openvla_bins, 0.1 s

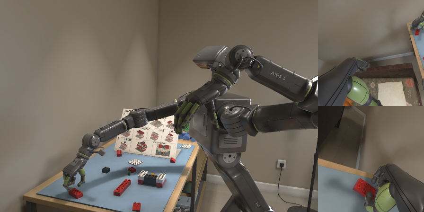R -376 370 1120, -3 98 18, -61 13 -78, 12, tips 18 28 106, 18 66 107, 6 43 74, -10 40 66, -21 39 59. L 109 61 713, -3 98 18, 97 -1 23, 96, tips 15 12 123, 21 -106 124, 4 -106 125, -13 -107 122, -28 -104 102. Base. Camera 1410, 3 -98 -18

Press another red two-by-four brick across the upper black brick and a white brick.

128 132 128 128 128 128 32 128 128 128 128 128 128 128 128 128 128 128 128 128 128 128 128 128 128 128 128 128 255 128 128 128 128 128 128 128 128 128 128 128 128 128 128 128 128 128 128
